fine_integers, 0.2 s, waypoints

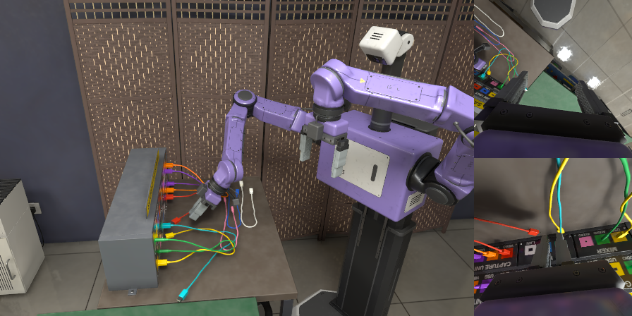R 563 -325 76, 54 -29 -79, 47 88 0, 15. L 417 75 409, 0 0 -100, 0 100 0, 94. Camera 1051 575 821, -53 -71 -46, -81 59 1
56286,-32488,7571,6039,24169,-2015,1522,41713,7520,40902,4,-31414,12,9400

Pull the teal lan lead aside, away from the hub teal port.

56875,-32849,4953,5911,24252,-2067,1522,41717,7503,40900,6,-31415,14,9400
